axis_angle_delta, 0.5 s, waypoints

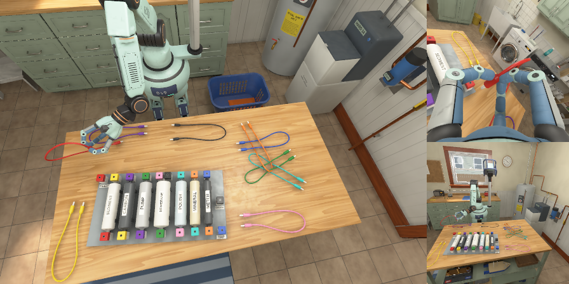R 506 -285 233, 52 -81 -28, -83 -55 4, 7, tips 0 -15 133, 6 7 131, -4 10 131. Base. Camera 894 81 937, -42 13 -90, 20 98 4

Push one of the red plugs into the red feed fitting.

position: 4.8 -2.3 -9.3; rotation: -0.98 0.20 0.09 10.9; gripper: 0.0; thumb: 0.0 1.6 -1.0; index: -1.4 -1.1 -1.3; middle: 1.1 -1.3 -1.2
